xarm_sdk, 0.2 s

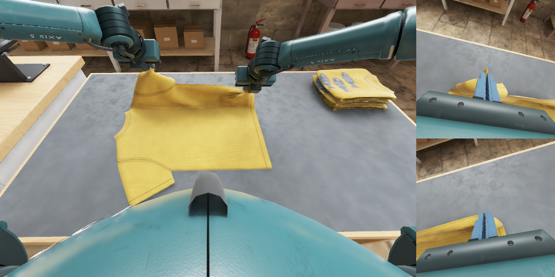R 620 -139 923, 62 0 -78, 0 -100 0, 4. L 629 187 1001, 70 0 -72, 1 -100 0, 3. Base. Head 0 52. Camera 104 0 1281, 62 0 -79, 0 -100 0
right.set_servo_cartesian([620.4, -138.8, 923.1, -179.7, -38.3, -0.1])
right.set_gripper_position(27)
left.set_servo_cartesian([629.0, 187.4, 1001.1, 180.0, -44.3, 0.4])
left.set_gripper_position(24)
base.move(0.0, 0.0, 0.0)
head.move(0.0, 51.9)

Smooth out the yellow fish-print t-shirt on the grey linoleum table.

right.set_servo_cartesian([608.1, -139.8, 924.8, -179.7, -40.3, -0.1])
right.set_gripper_position(0)
left.set_servo_cartesian([604.9, 187.4, 1003.9, 180.0, -45.3, 0.4])
base.move(-0.1, 0.0, 0.0)
